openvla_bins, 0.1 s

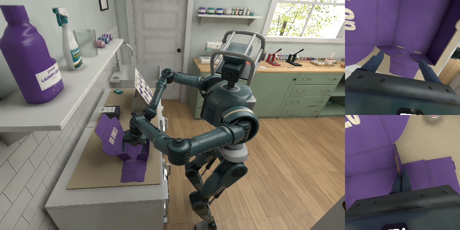R -260 132 1191, -59 70 41, -7 -54 84, 2. L -222 199 984, -24 81 53, 97 17 19, 95. Base. Camera 1671, 4 -83 -55

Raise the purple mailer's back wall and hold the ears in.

128 128 128 126 127 127 65 127 130 130 129 136 116 223 128 128 128
